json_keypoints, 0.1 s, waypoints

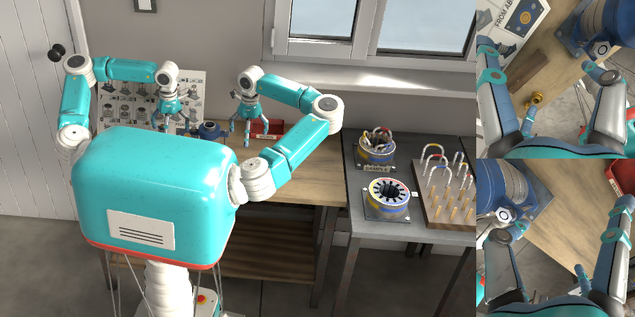R 447 -161 181, 1 2 -100, 16 -99 -2, 100, tips 0 -57 123, 95 0 110, 0 57 123, -95 0 110. L 392 108 182, -1 0 -100, 16 -99 0, 100, tips 0 57 123, 96 0 109, 0 -56 123, -97 0 108. Camera -933 -469 1247, 74 18 -65, 25 -97 2
{"right": {"points": [446.3, -163.0, 300.6, 437.7, -101.4, 181.6, 456.7, -220.3, 179.6], "thumb": [0.0, -57.0, 122.9], "index": [95.1, 0.0, 109.6], "middle": [0.0, 56.9, 122.9], "ring": [-95.0, 0.0, 109.7]}, "left": {"points": [393.7, 107.8, 301.7, 401.8, 48.5, 181.6, 383.0, 167.3, 181.9], "thumb": [0.0, 57.2, 123.1], "index": [96.0, 0.0, 108.7], "middle": [0.0, -56.5, 123.4], "ring": [-96.9, 0.0, 108.0]}}

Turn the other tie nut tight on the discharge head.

{"right": {"points": [438.6, -148.5, 300.6, 429.5, -88.1, 181.1, 447.6, -207.1, 180.2], "thumb": [0.0, -57.3, 122.6], "index": [97.0, 0.0, 107.7], "middle": [0.0, 57.2, 122.9], "ring": [-96.6, 0.0, 108.1]}, "left": {"points": [402.5, 95.5, 301.7, 410.5, 35.3, 182.1, 391.6, 154.0, 181.4], "thumb": [0.0, 57.5, 123.4], "index": [95.7, 0.0, 109.1], "middle": [0.0, -56.4, 123.3]}}
